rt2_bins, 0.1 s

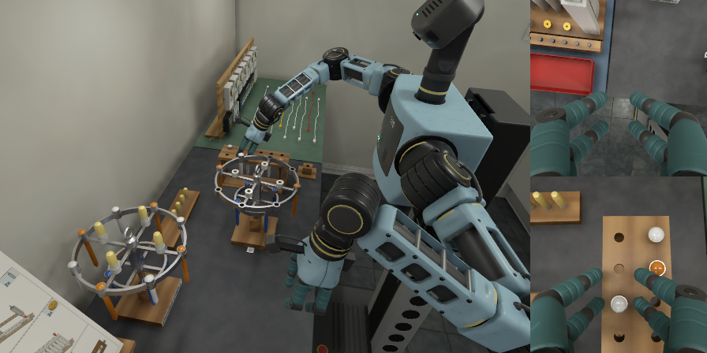R 547 -241 165, 42 0 -91, 0 -100 0, 33, tips 19 -25 131, 19 24 131, -19 24 131, -19 -24 131. L 300 439 351, 20 1 -98, 10 -100 1, 23, tips 18 19 131, 19 -19 131, -19 -19 131, -19 20 131. Base. Camera 328 766 854, 10 -78 -61, -99 -17 4

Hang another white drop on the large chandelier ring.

0 128 128 128 128 128 128 194 128 124 128 128 131 128 128 131 128 128 125 128 128 128 128 128 128 128 202 128 128 128 128 128 128 128 128 128 128 128 128 128 128 128
